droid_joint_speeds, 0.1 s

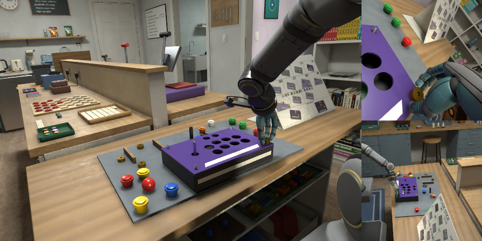R joints 40 7 23 121 -52 43 93, 411 -203 79, 0 0 -100, 26 -97 0, 30, tips 12 18 104, 20 61 105, 5 61 105. Torso joints 447. Base. Camera -5 317 358, 82 -47 -31, -51 -86 -6

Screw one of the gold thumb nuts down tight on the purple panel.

[0.21, -0.13, -0.15, 0.14, 1.03, -0.81, -2.14, 0.63, 0.000, 0.000, 0.000, 0.000, 0.000, 0.000, 0.000, 0.000, 0.000, 0.000, 0.000, 0.000, 0.00]
